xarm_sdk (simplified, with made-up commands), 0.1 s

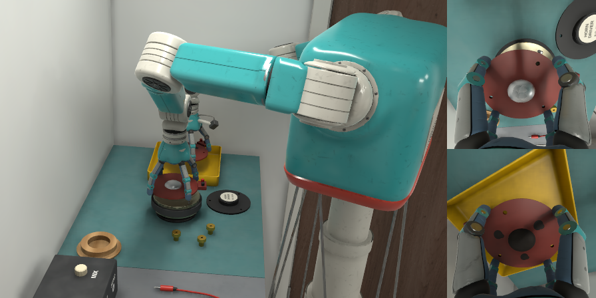R 545 -183 64, 0 0 -100, 72 70 0, 124, tips 0 -69 124, 69 0 124, 0 68 124, -69 0 124. L 448 59 93, 0 -1 -100, -46 -89 1, 124, tips 0 69 124, 68 0 124, 0 -68 124, -69 0 124. Base. Camera -169 1128 801, 37 -82 -44, -90 -44 7
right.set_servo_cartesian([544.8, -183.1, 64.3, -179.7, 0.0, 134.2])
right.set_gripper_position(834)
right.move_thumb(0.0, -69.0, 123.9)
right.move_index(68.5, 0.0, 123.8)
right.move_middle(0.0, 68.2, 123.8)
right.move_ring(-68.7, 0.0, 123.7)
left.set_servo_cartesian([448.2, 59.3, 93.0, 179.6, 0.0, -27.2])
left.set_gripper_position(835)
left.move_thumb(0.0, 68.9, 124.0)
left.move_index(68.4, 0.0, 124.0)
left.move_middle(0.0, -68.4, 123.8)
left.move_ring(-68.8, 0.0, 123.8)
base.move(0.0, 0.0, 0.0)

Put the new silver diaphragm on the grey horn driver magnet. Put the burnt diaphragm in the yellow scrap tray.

right.set_servo_cartesian([545.0, -183.8, 37.7, -179.8, 0.0, 134.1])
right.set_gripper_position(734)
right.move_thumb(0.0, -59.8, 126.2)
right.move_index(53.6, -1.0, 126.9)
right.move_middle(0.0, 53.6, 127.3)
right.move_ring(-53.7, -1.0, 126.8)
left.set_servo_cartesian([444.6, 49.2, 90.5, 180.0, -0.1, -27.2])
left.set_gripper_position(735)
left.move_thumb(0.0, 59.3, 125.8)
left.move_index(54.4, 1.0, 127.1)
left.move_middle(0.0, -53.8, 127.0)
left.move_ring(-53.8, 1.0, 127.9)
